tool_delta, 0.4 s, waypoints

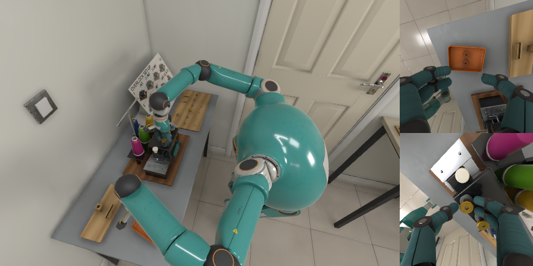R -139 734 599, -1 100 0, -64 0 77, 28, tips 0 -23 145, 12 21 146, -12 22 146. L -176 748 250, -1 100 0, -87 0 50, 50, tips 0 34 131, 12 -33 132, -12 -33 132. Base. Camera 918, 3 75 66, 100 -4 0

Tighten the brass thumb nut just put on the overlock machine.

R498500500500499406501t500500500i500501500m500499500 L500500500500500500499t500500500i500500500m500500499
